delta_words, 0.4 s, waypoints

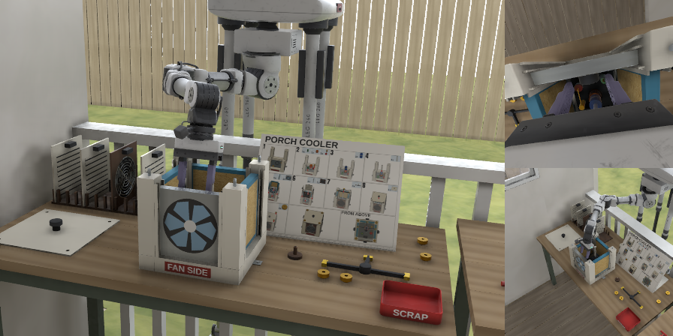R -125 449 1310, -7 97 -25, -97 -1 26, 59. Base. Camera 658, 1 29 96, 100 -3 0

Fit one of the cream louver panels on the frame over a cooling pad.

R left 69 up 37 away 74 tipaway 3 ccw 13 tipleft 3 close 5 B500500500
